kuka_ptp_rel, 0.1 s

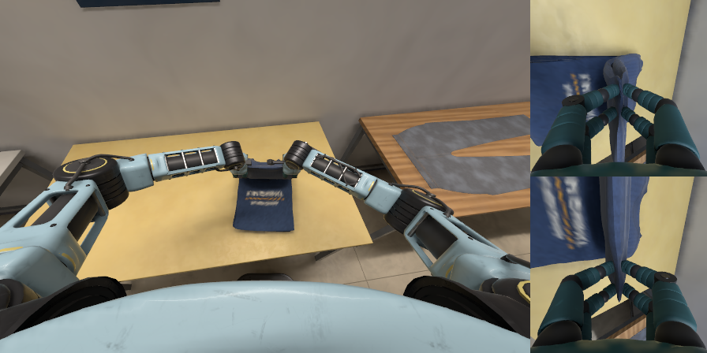R joints 45 26 -68 87 28 -73 58, 554 -99 227, 44 0 -90, 90 0 44, 3, tips 18 -10 128, 19 9 128, -19 9 129, -19 -8 128. L joints 65 28 -94 87 -138 63 72, 555 97 225, 44 0 -90, 90 -2 44, 0, tips 19 11 128, 19 -6 127, -19 -8 128, -19 10 129. Torso joints 945. Base. Head 0 57. Camera 125 0 831, 54 0 -84, 0 -100 0

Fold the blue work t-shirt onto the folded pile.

R: GRIP(0.0)
L: PTP_REL {A1 -0.06, A2 -0.05, A3 -0.02, A4 -0.10, A5 -0.05, A6 -0.07, A7 0.01}
L: GRIP(0.0)
